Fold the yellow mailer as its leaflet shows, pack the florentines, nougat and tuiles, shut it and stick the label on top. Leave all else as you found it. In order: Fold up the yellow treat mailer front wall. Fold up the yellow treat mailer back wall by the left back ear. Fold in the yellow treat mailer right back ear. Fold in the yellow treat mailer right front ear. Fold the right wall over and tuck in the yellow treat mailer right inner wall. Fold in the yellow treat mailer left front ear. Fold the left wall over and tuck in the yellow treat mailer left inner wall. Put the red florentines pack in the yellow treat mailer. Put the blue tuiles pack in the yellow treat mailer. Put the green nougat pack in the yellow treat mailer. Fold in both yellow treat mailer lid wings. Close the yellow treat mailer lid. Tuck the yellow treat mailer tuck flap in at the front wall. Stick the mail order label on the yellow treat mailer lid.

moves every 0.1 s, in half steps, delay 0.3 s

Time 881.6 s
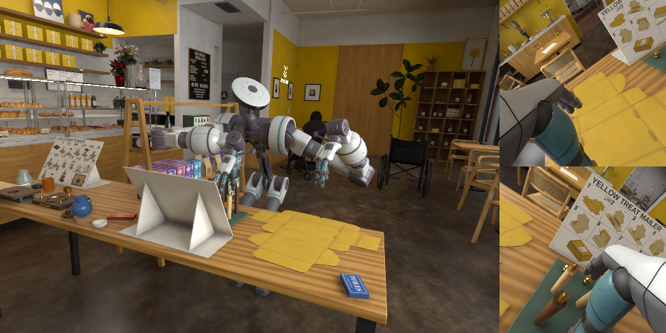C512 R474603584500600500455500411119t521486652i530630654m506630655e380553653 L582579566500600501544500590119t521513652i530370654m506370654e659591654

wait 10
R500492500e504520501 L500492500e498496499
R500480500e507540505 L500480500e497488497
R500466500e513542506 L500466500e497476497
R500456500e514528507 L500456500e499464497
R500446500e519516507 L500446500e499454496
R500438500497500501500e519510507 L499438502e501448492
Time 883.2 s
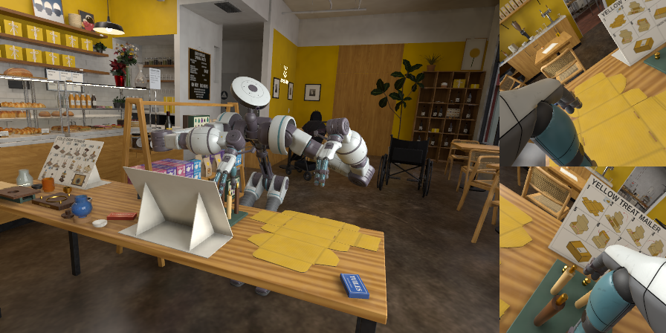C512 R474601584500600500455500411119t521486652i530630654m506630655e380556654 L582578566500600501544500590119t521513652i530370654m506370654e658590654

R500444500e517502506 L499444502e500452494
R500452500e515494505 L500450500498500499500e501458498
R500460500e513488505 L501460498e499464502
R500458500e515486505 L501458498e498462499
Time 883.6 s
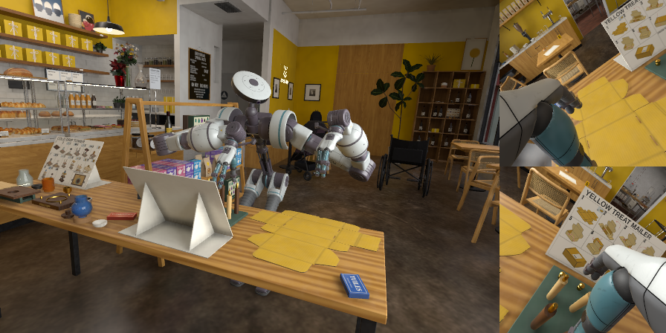C512 R474590584500600500455500411119t521486652i530630654m506630655e384560655 L582567567500600500544500590119t521513652i530370654m506370654e658581652

R500456500e514484507 L500456500e498460499
R500452500e517484506 L500450500e499454497
R500452500e517484506 L500452500e500456500
R500456500e516484508 L500454500e500458500
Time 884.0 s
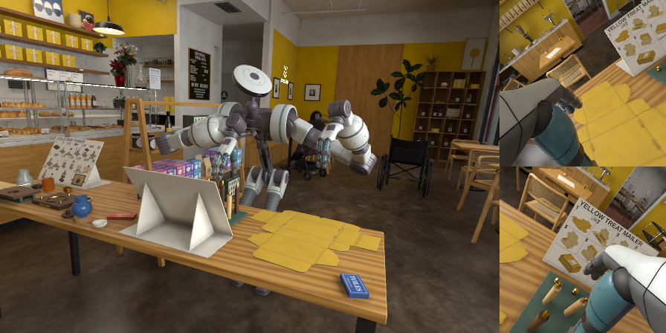C512 R474580584500600499455499411119t521486652i530630654m506630655e387558657 L582558566500600500545500590119t521513652i530370654m506370654e658573652

R500456500e516482510 L500456500e499460502
R500456500e519484511 L500456500e499458502
R500454500e524488510 L500454500e499456502
R502462501e527496514 L500460500e499458504
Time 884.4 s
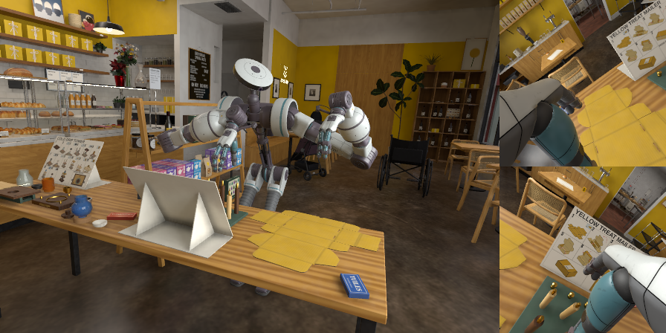C512 R474571584500600499455499411119t521486652i530630654m506630655e390555658 L582548567500600500545500590119t521513652i530370654m506370654e658564651

R500474500e527500520 L500470500e497466508
R500490500502500501500e528516518 L500488500502500501500e497480509
R500502500e523526512 L500500500
hold
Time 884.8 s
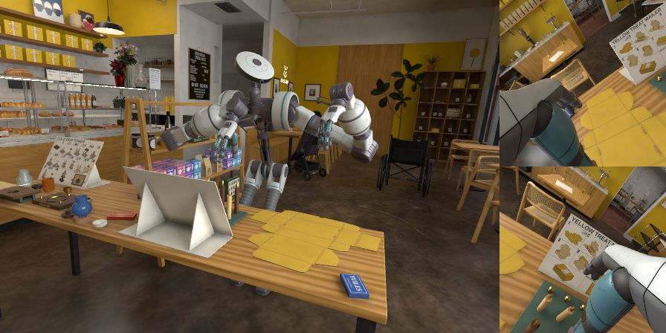C512 R474562584500600499455500411119t521486652i530630654m506630655e394553660 L582539566500600500545500590119t521513652i530370654m506370654e657555651

hold
hold
hold
hold
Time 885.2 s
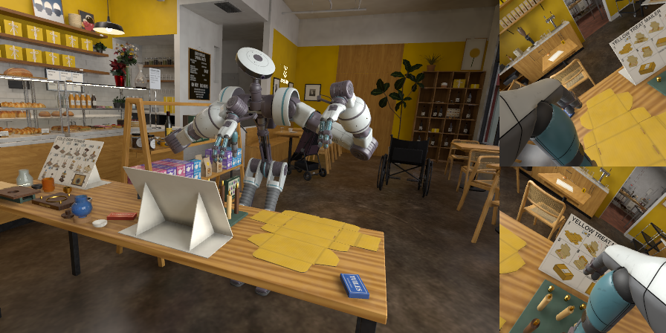C512 R474562584500600501455501411119t521486652i530630654m506630655e399557663 L582538567500600501545499590119t521513652i530370654m506370654e657552653

Li499500500m500504500
Li497500500m500529496
Li494500499m501562475
Li493500499m502563452
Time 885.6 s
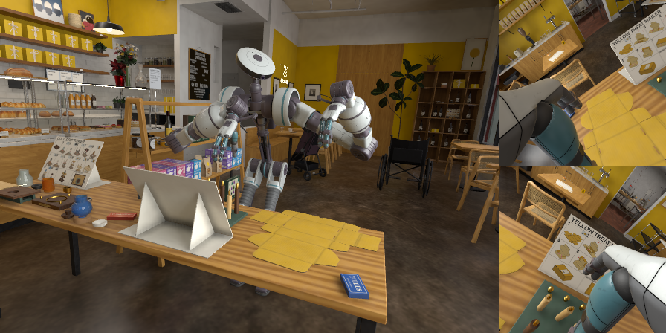C512 R474561584500600500455500411119t521486652i530630654m506630655e399556663 L582537567500600501545500590119t521513652i530370654m506370654e657552653

Lm502540449
Lm502515468
hold
Lm500502493
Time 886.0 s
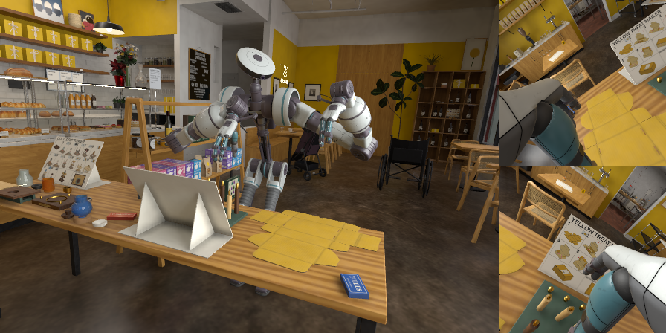C512 R474561584500600500455500411119t521486652i530630654m506630655e399556663 L582537566500600501545500590093t521514652i524371653m507430629e657552653

Lm500501495
hold
Rm500499500
Ri498500500m500485501
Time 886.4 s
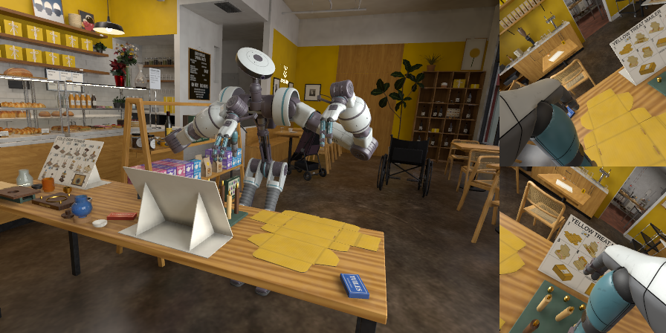C512 R474561584500600500455500411119t521486652i530630654m506630655e399556663 L582537567500600500545500590086t521514652i522371653m508445597e657552653

Ri495500500m500447484
Ri493500499m502430455
Ri494500499m503446446
Rm502478460
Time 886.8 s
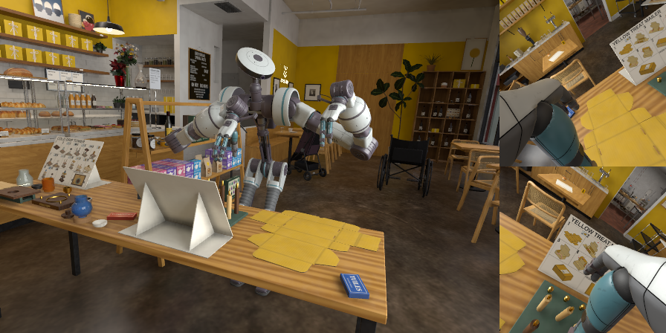C512 R474561584500600500455500411118t521486652i529630654m506620655e399556663 L582537567500600500545500590085t521514652i522371653m508446593e657552653

Rm501495483
Rm500498492
Rm500500495
hold
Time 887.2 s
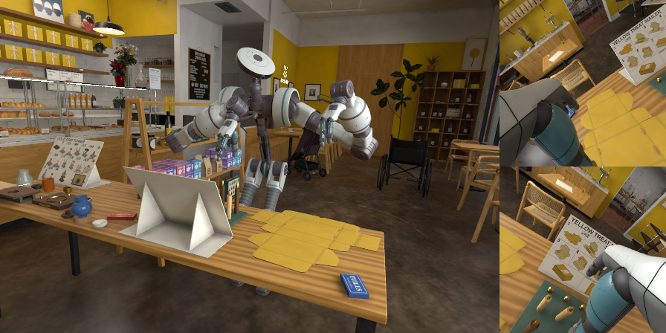C512 R474561584500600500455500411085t521486652i522629653m508555599e399556663 L582537567500600500545500590085t521514652i522371653m508446593e657552653

hold
B500501500
B499503500
B499505500
B498508499
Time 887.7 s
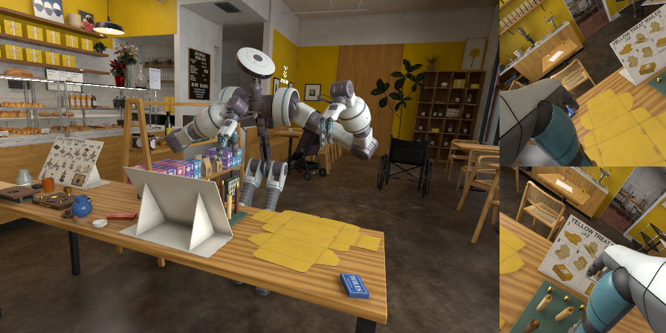C512 R474561584500600500455500411085t521486652i522629653m508555593e399556663 L582537567500600500545500590085t521514652i522371653m508446593e657552653

B497511499
B496514499
B496516499
B496518498
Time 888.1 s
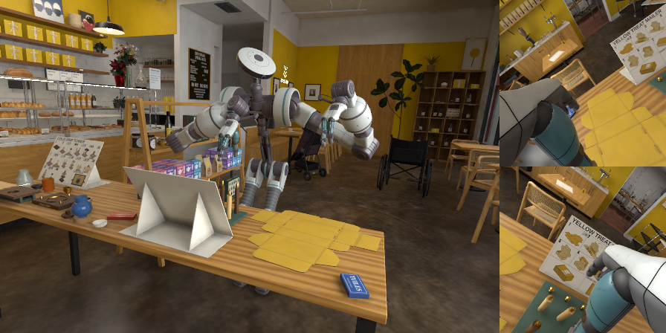C512 R476561584500600500455500411085t521486652i522629653m508555593e400556663 L583537566500600500545500590085t521514652i522371653m508446593e659552652

B495521498
B494523498
B494525498
B493527498
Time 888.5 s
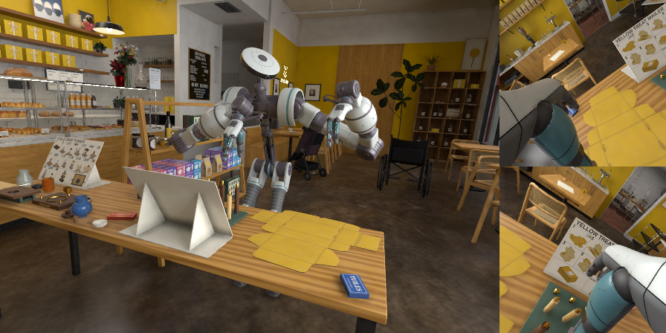C512 R481561582500600500455500411085t521486652i522629653m508555593e406556662 L589537565500600500545500589085t521514652i522371653m508446593e665552650

B493530498
B492532498
B492534498
B491535497
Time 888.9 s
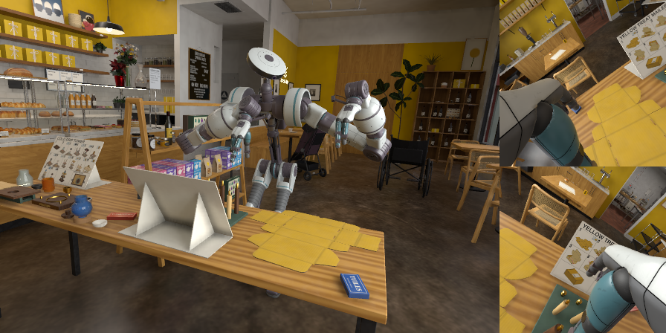C512 R490561580500600500454500411085t521486652i522629653m508555593e416556660 L598537562500600500545500589085t521514652i522371653m508446593e674552647

B491536497
B491538497
B491539497
B490540497
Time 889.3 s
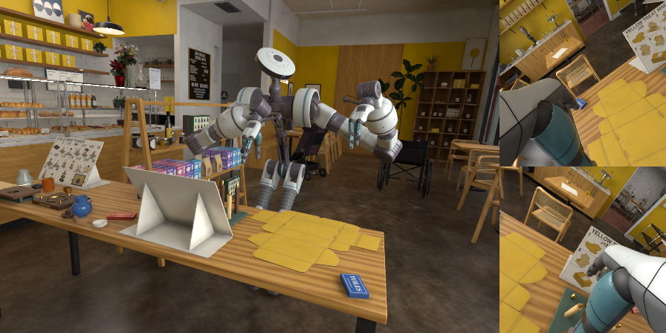C512 R503561577500600500454500411085t521486652i522629653m508555593e429556658 L610537558500600500546500589085t521514652i522371653m508446593e687552643

B490541497
B490542497
B489543497
B489543497
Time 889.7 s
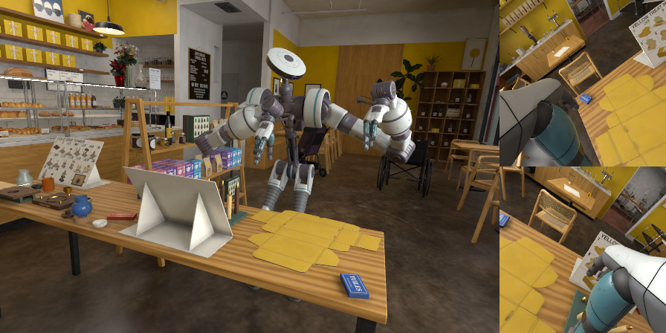C512 R517561574500600500453500412085t521486652i522629653m508555593e444556655 L624537554500600500547500588085t521514652i522371653m508446593e702552638

B489543496
B490543496
B490543497
B490543497
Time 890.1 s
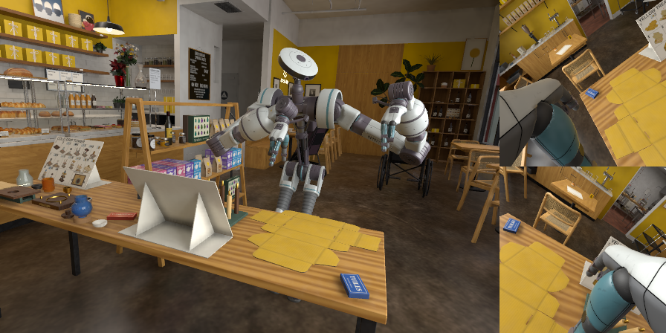C512 R533561570500600500452500412085t521486652i522629653m508555593e461556652 L640537549500600500548500588085t521514652i522371653m508446593e718552633

B489543497
B489542496
B490541497
B490540497
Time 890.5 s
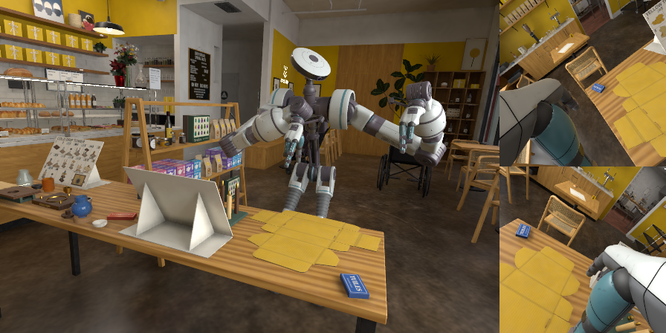C512 R549561566500600500451500413085t521486652i522629653m508555593e477556648 L656537544500600500548500588085t521514652i522371653m508446593e735552626

B490540497
B491538497
B491537497
B491535498
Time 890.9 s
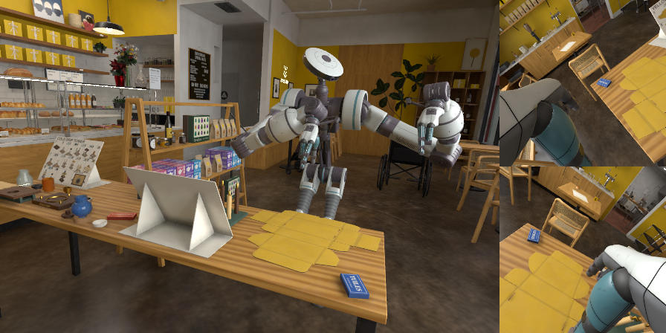C512 R565561562500600500450500413085t521486652i522629653m508555593e493556645 L671537539500600500549500587085t521514652i522371653m508446593e751552621

B492534497
B493532498
B493530497
B493528498
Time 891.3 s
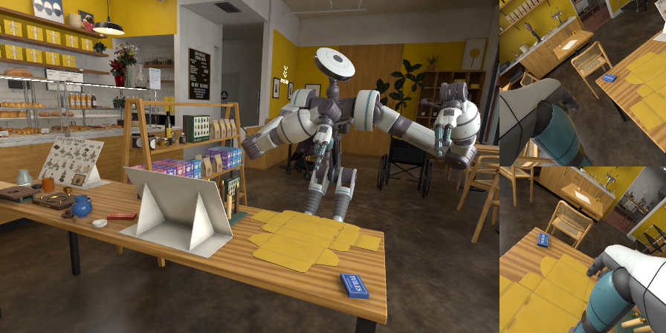C512 R578561558500600500450500414085t521486652i522629653m508555593e508556641 L685537534500600501550500587085t521514652i522371653m508446593e765552615

B493526498
B494523499
B495521498
B495519498
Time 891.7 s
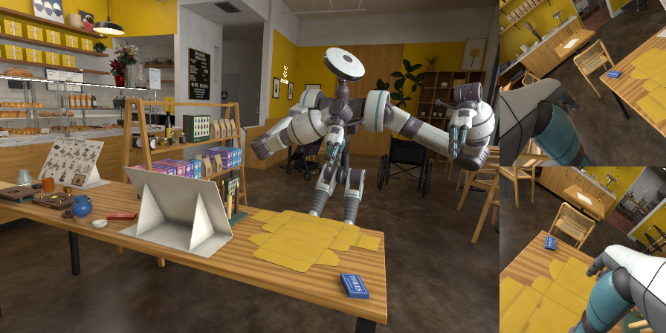C512 R589561554500600500449500414085t521486652i522629653m508555593e519556639 L696537530500600501551500586085t521514652i522371653m508446593e776552611

B496516498
B497514499
B497511500
B498509500
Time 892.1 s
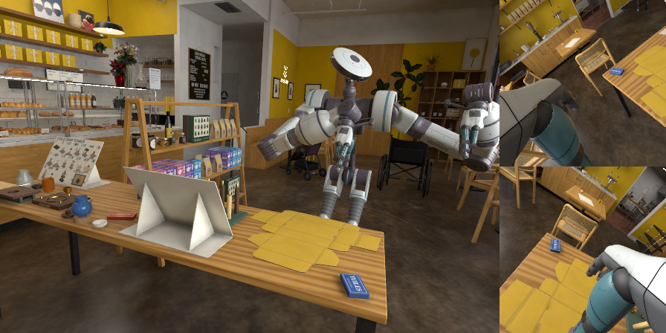C512 R597561552500600500449500414085t521486652i522629653m508555593e528556637 L703537527500600500551500586085t521514652i522371653m508446593e785552608

B498506500
hold
hold
hold
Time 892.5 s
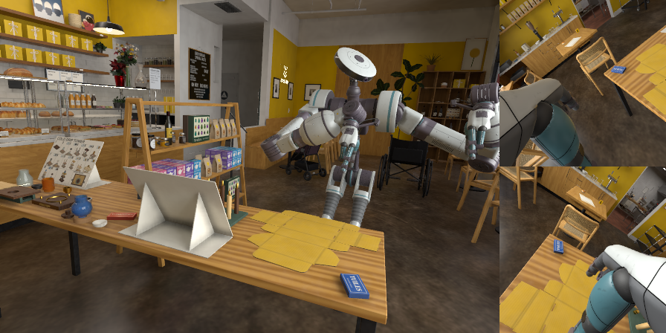C512 R602561551500600500449500414085t521486652i522629653m508555593e532556635 L708537525500600501551500586085t521514652i522371653m508446593e789552606

hold
hold
hold
hold
